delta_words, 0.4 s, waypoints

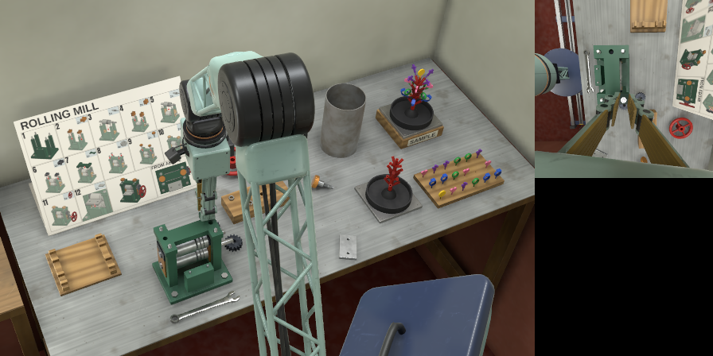R -80 1429 1195, 0 100 0, -30 0 95, 21. Base. Camera 1611, 3 74 67, 100 -4 0

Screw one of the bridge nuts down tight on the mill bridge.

R right 1 ccw 37 B500500500
